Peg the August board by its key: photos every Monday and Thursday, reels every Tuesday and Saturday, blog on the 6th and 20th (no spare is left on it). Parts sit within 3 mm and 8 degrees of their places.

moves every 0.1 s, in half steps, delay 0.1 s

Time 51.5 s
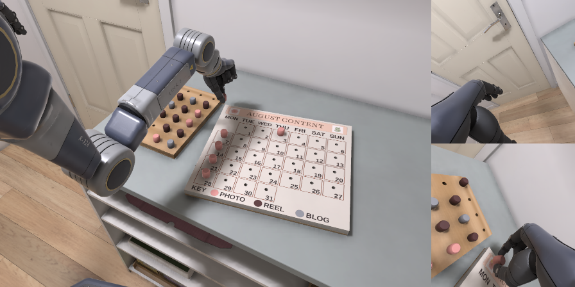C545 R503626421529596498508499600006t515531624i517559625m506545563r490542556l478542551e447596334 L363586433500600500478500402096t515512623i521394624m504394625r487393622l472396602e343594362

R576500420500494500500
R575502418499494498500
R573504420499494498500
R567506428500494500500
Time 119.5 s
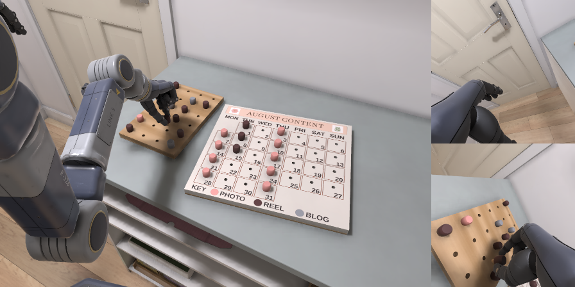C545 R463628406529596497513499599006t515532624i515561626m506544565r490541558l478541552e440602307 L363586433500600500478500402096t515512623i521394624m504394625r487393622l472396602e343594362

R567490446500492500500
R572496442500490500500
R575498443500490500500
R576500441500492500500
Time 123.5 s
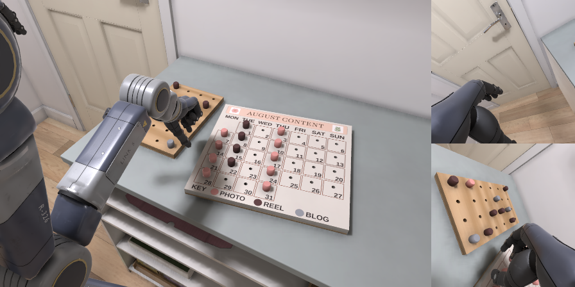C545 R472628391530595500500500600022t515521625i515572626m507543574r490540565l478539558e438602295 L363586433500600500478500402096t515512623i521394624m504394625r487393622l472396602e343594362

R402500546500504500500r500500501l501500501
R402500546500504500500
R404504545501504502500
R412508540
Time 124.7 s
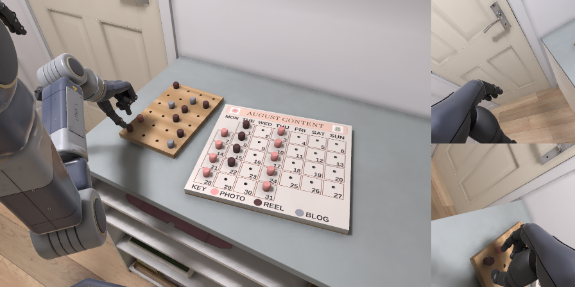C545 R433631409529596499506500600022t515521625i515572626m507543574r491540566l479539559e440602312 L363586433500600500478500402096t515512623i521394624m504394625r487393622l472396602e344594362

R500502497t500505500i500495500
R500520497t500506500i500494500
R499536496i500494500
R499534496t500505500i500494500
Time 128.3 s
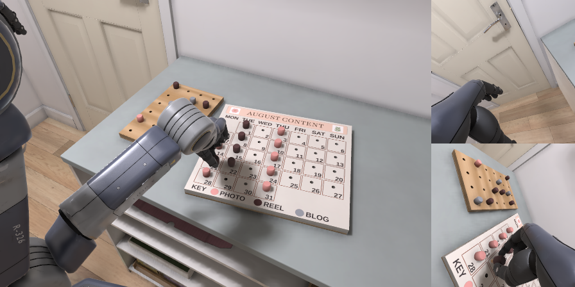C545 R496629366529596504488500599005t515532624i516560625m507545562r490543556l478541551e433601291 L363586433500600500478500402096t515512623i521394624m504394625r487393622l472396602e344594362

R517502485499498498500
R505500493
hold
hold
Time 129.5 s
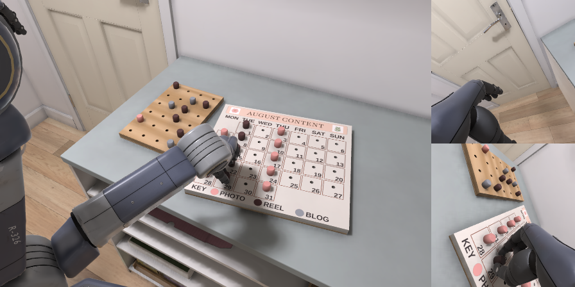C545 R499638364529596504487500599005t515532624i516560625m507545562r490543556l478541551e432601289 L363585433500600500478500402096t515512623i521394624m504394625r487393622l472396602e344594362

R502504499
Rt503517494
Rt502513496i501488496
R502502499t501504499i501496499
R502500499t500499500i500501500
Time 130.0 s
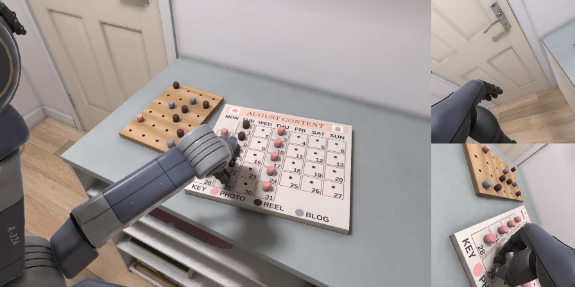C545 R499638364529595504487500599006t515531624i516560625m507545562r490543556l478541551e432601289 L363586433500600500478500402096t515512623i521394624m504394625r487393622l472396602e344594362

Rt500498500i500502500
R502496499t500497500i500503500
R502482499t500496500i500504500
R498468501t500491500i500510500m500499505r500498504l500500503
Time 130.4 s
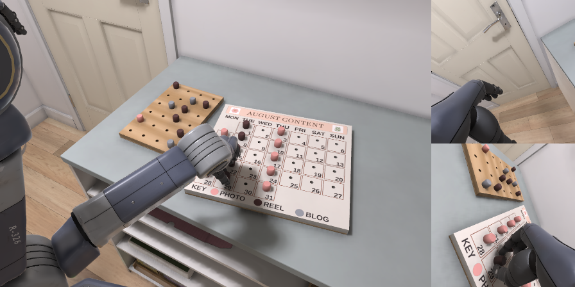C545 R499637364529596504487500599011t515528624i516563625m507545562r490543556l478541551e432601290 L363586433500600500478500402096t515512623i521394624m504394625r487393622l472396602e344594362

R495462515501504502500t499493500i499509500m500499506r500499504l500499503
R491464535501508502500m499501507r500498507l501498506
R488470559500510500500t500499500m499500506
R484478575500514500500m500500505r500500504l500500503
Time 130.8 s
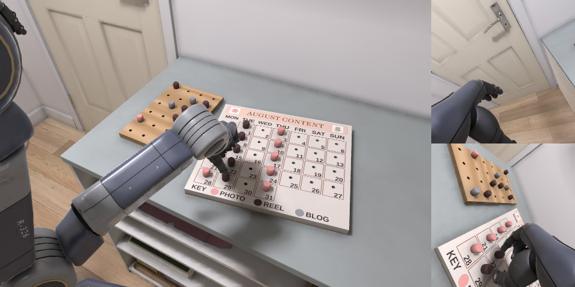C545 R498629372529596503492500600022t515521624i515572625m506544570r490540563l479539557e435602295 L363585433500600500478500402096t515512623i521394624m504394625r487393622l472396602e344594362

R480488589500516500500m500499504r500500502l500500502
R480496595500518500500m500500502r500500502
R479498598502518499500
R479498598502518499500m500500501r500500502l501500501
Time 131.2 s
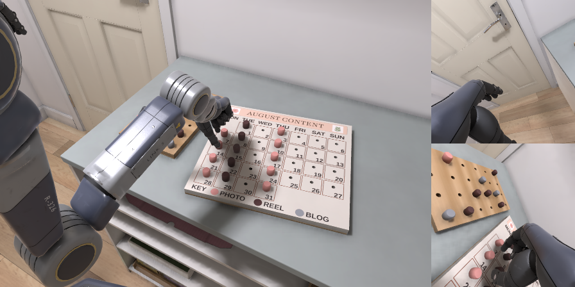C545 R494628392529596498505500600022t515521624i515573625m506543574r490541565l478539559e439603307 L363586433500600500478500402096t515512623i521394624m504394625r487393622l472396602e344594362

R478498599502518499500
R479498598500518500500
R479500598500518500500
R480504595502518499500e495476582
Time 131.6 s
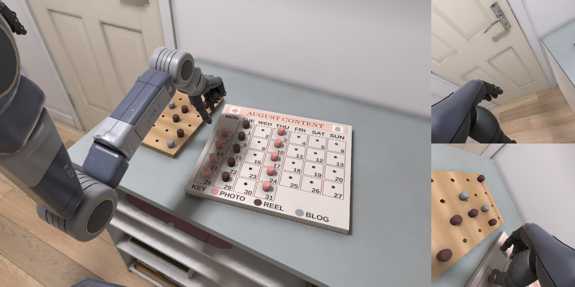C545 R489628414528596494519501598022t515521624i515573625m506543574r490541566l479539559e441600324 L363586433500600500478500402096t515512623i521394624m504394625r487393622l472396602e344594362

R480506587502516499500
R484506575503514500500
R489506557503512500500
R492504539500508500500
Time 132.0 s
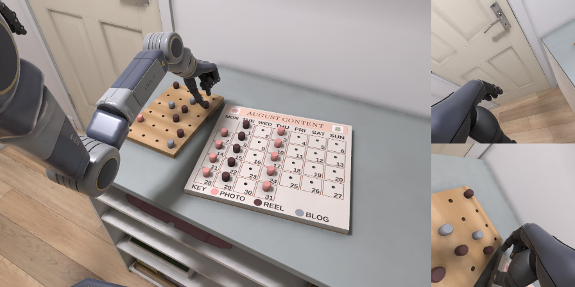C545 R486630431528596491530500595022t515521624i515573625m506543574r490541566l479539559e440594338 L363586433500600500478500402096t515512623i521394624m504394625r487393622l472396602e343594362

R496500520500504500500
R498498504
hold
hold
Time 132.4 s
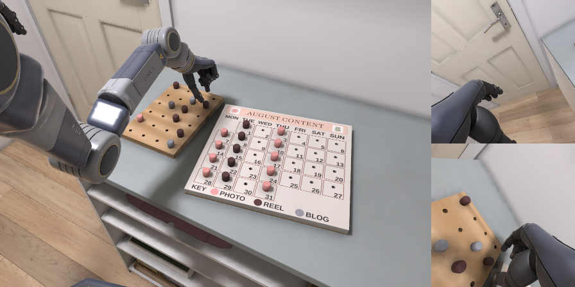C545 R485630434528596491532500595022t515521624i515573625m506543574r490541566l479539559e440593341 L363586433500600500478500402096t515512623i521394624m504394625r487393622l472396602e343594362

R502524499t500504500i500496500
R503546497i500495500
R502542496t500504500i500495500
R500524497t500504500i500495500
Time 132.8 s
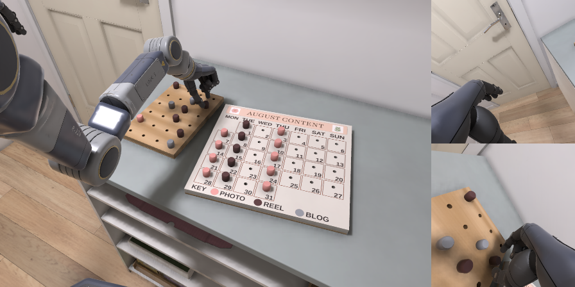C545 R486637434528596491532500595016t515525624i515568625m506543574r490541566l479539559e440594340 L363586433500600500478500402096t515512623i521394624m504394625r487393622l472396602e343594362

R500510497i500495500
Rt500503500i500495500
Rt500504500i500495500
Ri501494500
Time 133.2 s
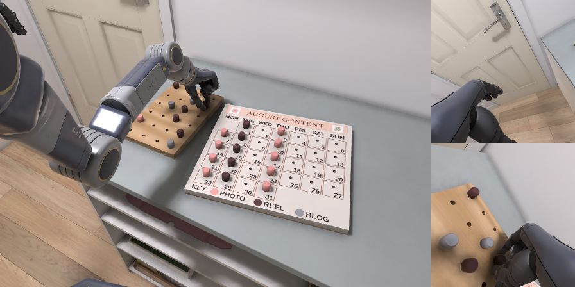C545 R486639434528596491532500595009t515529624i515563626m506543574r490541566l479539559e440594339 L363586433500600500478500402096t515512623i521394624m504394625r487393622l472396602e343594362

Rt500504500i501494500
Rt500502500i501497499
Rt500508498i501491497m500500498r500500498l500500499
Rt501515495i502486494m500500497r500500497l500500497
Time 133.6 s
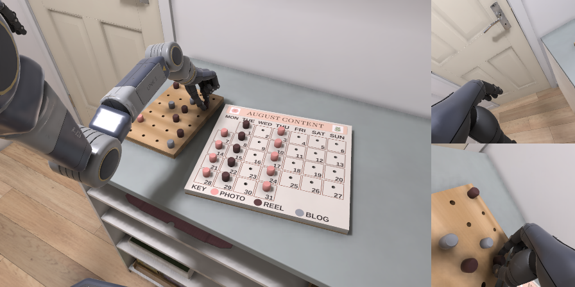C545 R486639434528596491532500595007t515530625i516560626m506543574r490541566l479539559e440594339 L363586433500600500478500402096t515512623i521394624m504394625r487393622l472396602e343594362

Rt501517494i502484494m500500497
R500490500t502518494i503483494m500500497r500500497l501500497
R500480500m500500497r500500497
R499470498t502517495m500500497l501501498
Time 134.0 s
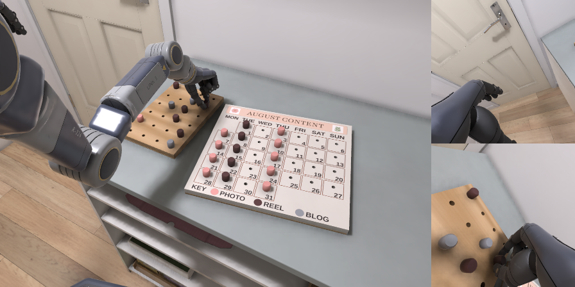C545 R486637434528596491532500595005t515531624i516559625m506544570r490540562l479540556e440594340 L363586433500600500478500402096t515512623i521394624m504394625r487393622l472396602e343594362

R502464496m500500497r500500497l500500498
R513462491
R530464482500498500500m500500497r500500497l500500498
R552472471500496500500
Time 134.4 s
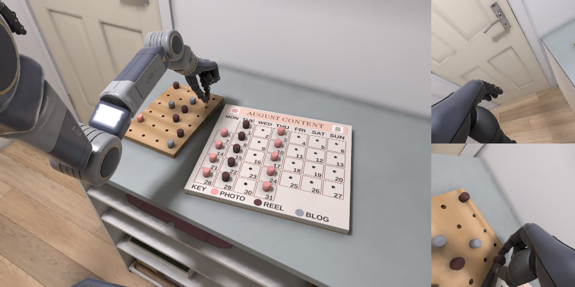C545 R489629432528596491531500595005t515531624i516559626m506544567r490540559l479540553e441593340 L363586433500600500478500402096t515512623i521394624m504394625r487393622l472396602e343594362

R569480461500494500500m500500497r500501498l500501498
R582490454500494500500
R590496451500494500500
R592500451500494500500m500501498r499501499l500501499
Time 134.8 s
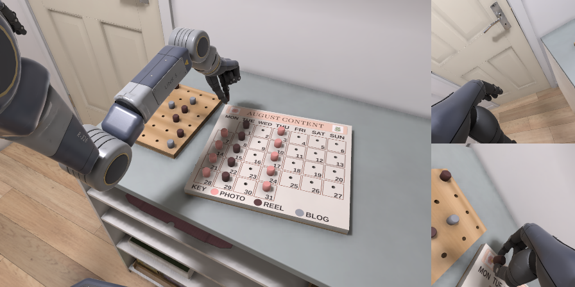C545 R506627423528596492527500596006t515531624i516559626m507544564r490541557l479541552e446594338 L363586433500600500478500402096t515512623i521394624m504394625r487393622l472396602e343594362

R592500451500494500500
R591498449500494500500
R591498449502494499500t503517495r500501499
R591498449502494499500
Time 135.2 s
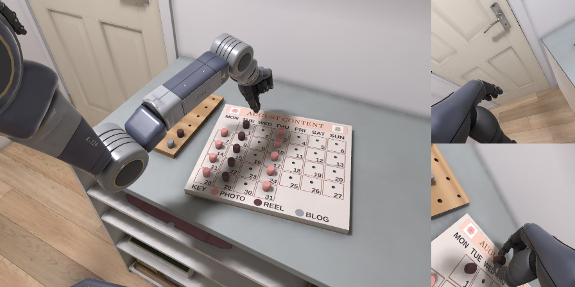C545 R526627413528596494522500598006t515531624i516559626m507545563r490542556l478542551e454593338 L363586433500600500478500402096t515512623i521394624m504394625r487393622l472396602e343594362

R591500449500492500500
R590502451500492500500e550478515
R588504452500494500500
R579506457500494500500
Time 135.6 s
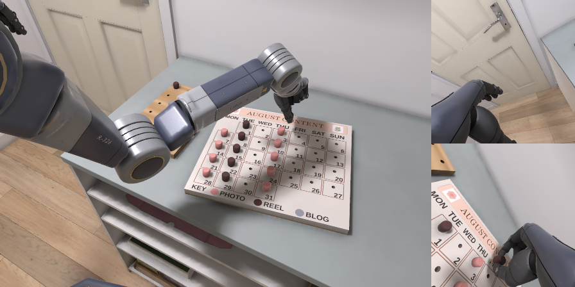C545 R546628402528596495517500599006t516531624i516559626m507545563r490542556l478542551e465589340 L363586433500600500478500402096t515512623i521394624m504394625r487393622l472396602e343594362

R569506461500494497500
R553506469500496497500
R537504478
R519500488
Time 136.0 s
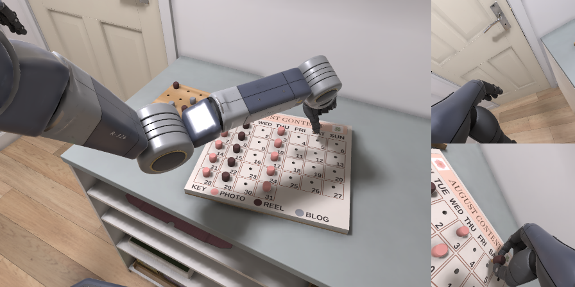C545 R559629395529596496514500599006t516531624i516559626m507545563r490542556l478542551e474585340 L363585433500600500478500402096t515512623i521394624m504394625r487393622l472396602e343594362

hold
hold
hold
hold
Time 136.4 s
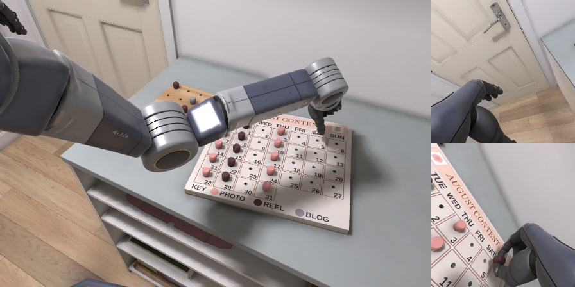C545 R560629395529596496514500599006t516531624i516559626m507545563r490542556l478542551e474584340 L363586433500600500478500402096t515512623i521394624m504394625r487393622l472396602e344594362

hold
hold
R496496498
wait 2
R499498498
R499500498
R500514500
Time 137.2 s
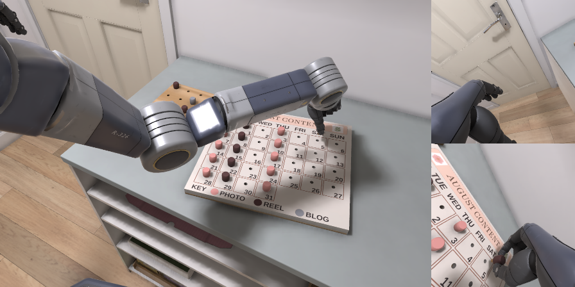C545 R560629395529596496514500599006t516531624i516559626m507545563r490542556l478542551e474584340 L363586433500600500478500402096t515512623i521394624m504394625r487393622l472396602e344594362

R500528500
R499526498
R499520498
R499520498
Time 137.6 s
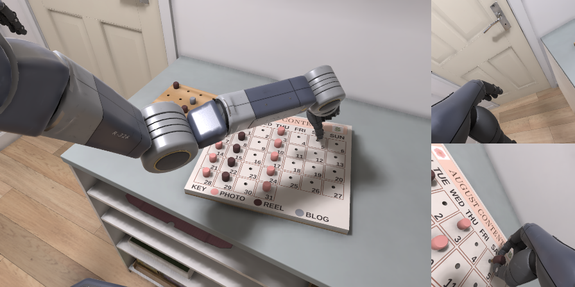C545 R560635395529596496514500599006t516531624i516559626m507545563r490542556l478542551e475584339 L363586433500600500478500402096t515512623i521394624m504394625r487393622l472396602e344594362

R499522498
R499514498
hold
hold
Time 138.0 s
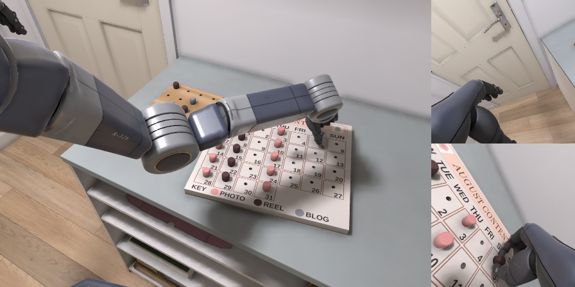C545 R560638395529596496514499599006t516531624i516559625m507545563r490542556l478542551e475584339 L363585433500600500478500402096t515512623i521394624m504394625r487393622l472396602e343594362

Rt502513496i501488496
Rt500504499i500496499
R499498498t500499500i500501500
R499494498t500498500i500502500
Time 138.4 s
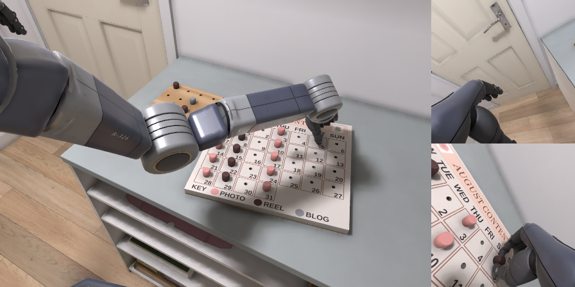C545 R560638395529596496514499599007t516530624i516560626m507545563r490542556l478542551e475584339 L363586433500600500478500402096t515512623i521394624m504394625r487393622l472396602e343594362

R496482498t500497500i500503500
R493468501t500496500i500504500
R478460506t500491500i500511500m500499505r500500503l500499504
R460462512t500494500m500499504r500499504l500499503
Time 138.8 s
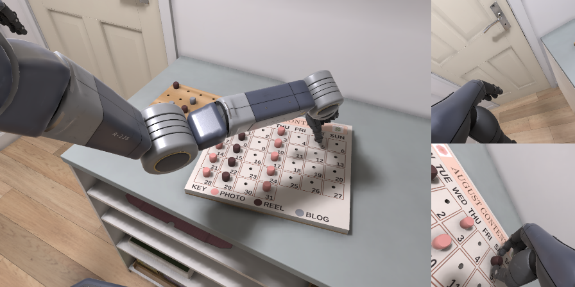C545 R559634396529596496514499599013t516526624i516564626m507545563r490542556l478542551e473585339 L363586433500600500478500402096t515512623i521394624m504394625r487393622l472396602e344594362

R439472519500502500500t499496500i499506500m500498508r500498507l501498506
R425480526500504500500m500500506r500499504l500499503
R411488532500506500500m500500506r500500504l500500503
R404494536500506500500m500500502r500500502l500500502
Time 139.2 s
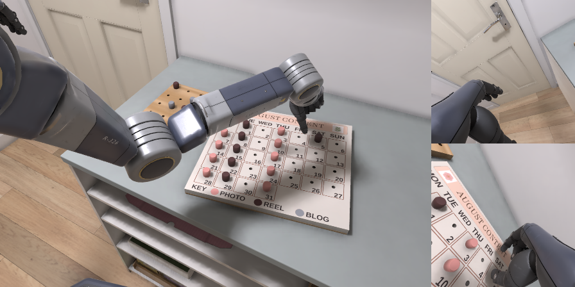C545 R545628401530595496516499599022t515521624i515572626m507543571r490541563l478540557e462591338 L363586433500600500478500402096t515512623i521394624m504394625r487393622l472396602e343594362

R401498536498504501500m500500502r500499503e443520489
R401498533498504501500r500500502e447516488
R401500533500506500500r500500502l501500501e451516484
R403500535500506500500r500500501
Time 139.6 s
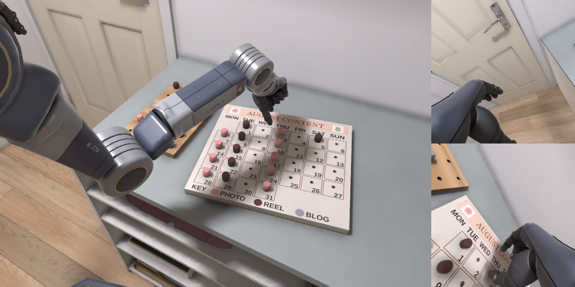C545 R524628409529595494520500598022t515521624i515572626m507543574r490540566l478540558e450596334 L363585433500600500478500402096t515512623i521394624m504394625r487393622l472396602e343594362

R403498535501504502500
R403498535501504502500
R403500535500506500500
R403500535
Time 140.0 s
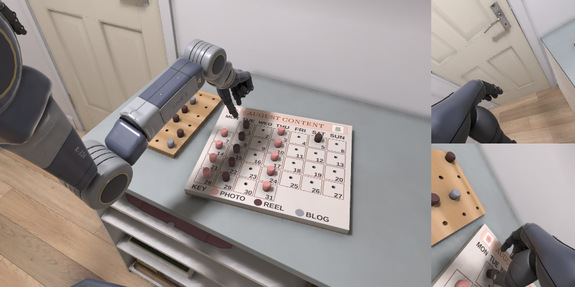C545 R503628417529596494524499597022t515521624i515572626m507543574r490540566l479540559e443598331 L363586433500600500478500402096t515512623i521394624m504394625r487393622l472396602e343594362

R401500536500504500500
R403504535500506500500
R413506531
R425508526500504503500
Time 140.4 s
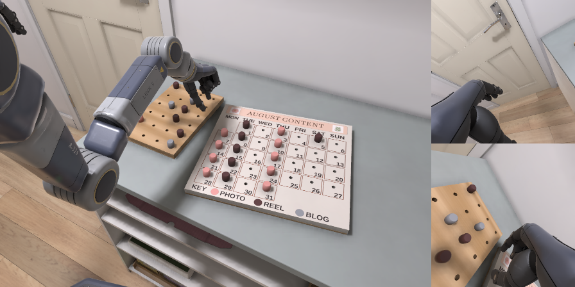C545 R482629424529595492527500596022t515521624i515572626m507543574r490540566l479540559e438598331 L363586433500600500478500402096t515512623i521394624m504394625r487393622l472396602e343594362

R443506520
R459506514500502500500
R478502506
hold
